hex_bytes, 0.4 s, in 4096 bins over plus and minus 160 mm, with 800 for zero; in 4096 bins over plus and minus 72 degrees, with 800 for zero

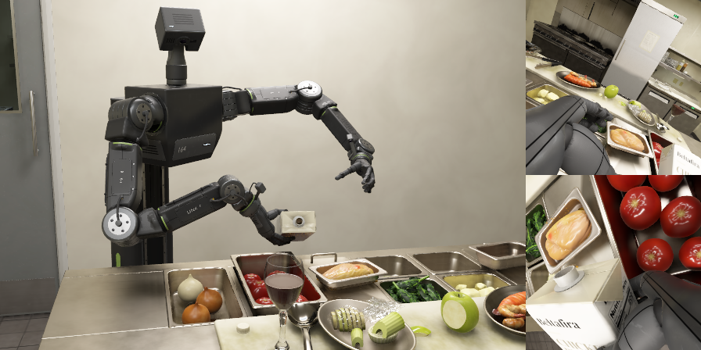R 82 460 1426, 85 16 50, 7 91 -41, 54, tips 12 6 104, 18 72 105, 3 73 106, -11 73 102, -24 66 91. L 270 363 1574, -69 37 -62, -67 0 74, 81, tips 12 11 103, 17 -89 104, 3 -90 105, -11 -90 102, -24 -88 86. Camera 572, 0 22 98, 100 -2 0

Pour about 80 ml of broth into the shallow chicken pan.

800800800800800800845800800800800800800800800800800800800800800800800800800800800800000800800800800800800800800800800800800800800800
